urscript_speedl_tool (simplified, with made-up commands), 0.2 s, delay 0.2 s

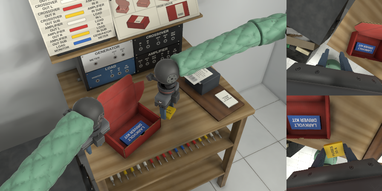R 44 859 724, 1 100 0, 51 0 86, 54. L -213 798 529, -12 99 12, 70 0 72, 34. Base. Camera 968, -4 73 69, 100 6 0

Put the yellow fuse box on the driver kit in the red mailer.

right: speedl(in_tool([0.159, -0.203, 0.038, 0.00, 0.02, 0.46]), a=5)
right: rq_move(134)
left: speedl(in_tool([0.000, -0.002, 0.001, 0.00, 0.00, 0.00]), a=5)
left: rq_move(177)
set_base([0.000, 0.000, 0.00])
